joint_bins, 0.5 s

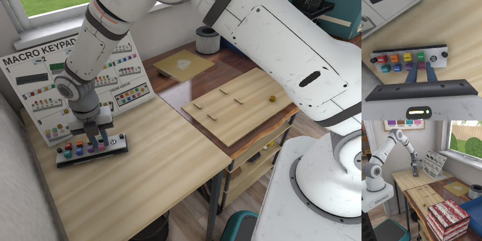R joints -10 49 89 0 41 55, 656 101 49, 1 0 -100, -71 -71 -1, 22. Torso joints 483. Base. Camera 202 366 577, 37 -61 -70, -87 -49 -4

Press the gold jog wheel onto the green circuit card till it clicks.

134 113 145 127 127 120 74 128 128 128 128
